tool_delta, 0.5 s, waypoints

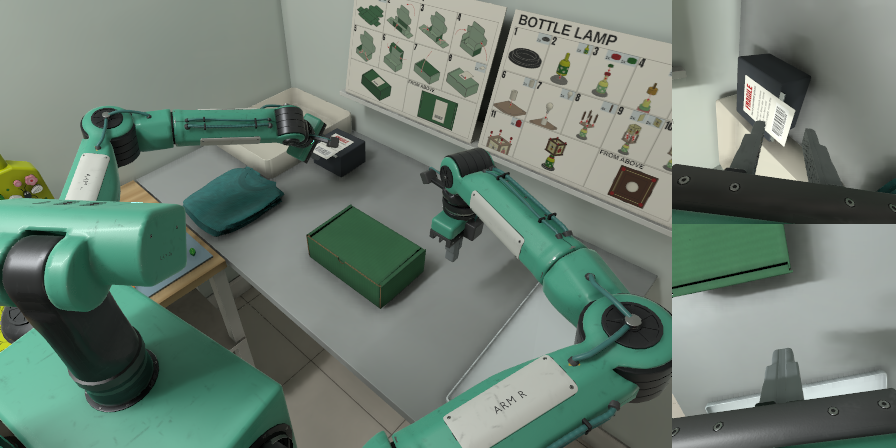R 198 700 662, -1 100 1, 72 0 69, 0. L -83 704 1076, 26 73 64, -50 66 -55, 40. Base. Camera 837, -4 67 74, 100 5 0

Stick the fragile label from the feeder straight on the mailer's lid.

R500500500500500500500 L487505516508491501500 B500500500
